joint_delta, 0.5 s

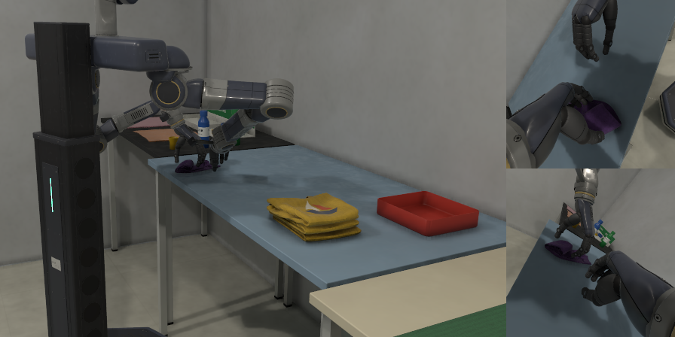R joints 47 84 -128 112 -27 -22 107, 449 -37 55, 28 32 -91, 60 67 42, 20, tips 15 30 125, 21 64 125, 4 65 125, -13 65 122, -28 67 109. L joints 42 39 -62 98 50 -86 -24, 463 113 39, -7 10 -99, -53 84 12, 67, tips 15 -6 125, 21 -88 125, 4 -88 126, -13 -89 122, -27 -89 109. Torso joints 547. Base. Camera -1016 -1417 564, 75 61 -25, 64 -77 2

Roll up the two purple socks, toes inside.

R500499500499499500500501t500500500i500500500m500500500r500500499l500500500 L623398481523539575354499t500499500i500500500m500500500r500500500l500500500 B500500500
